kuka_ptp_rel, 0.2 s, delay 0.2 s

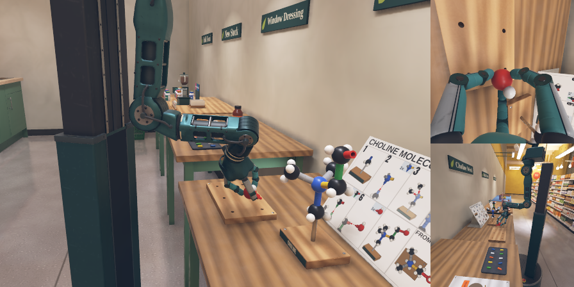R joints -5 -13 102 28 -108 4, 304 129 91, 33 44 -84, 94 -14 29, 36, tips 0 -26 152, 22 13 152, -23 13 152. Torso joints 812. Base. Camera 365 -790 489, -18 95 -26, 98 19 2

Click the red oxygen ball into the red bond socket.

PTP_REL {A1 10.53, A2 3.68, A3 -1.58, A4 -6.01, A5 -0.19, A6 -22.67}
GRIP(20.9)
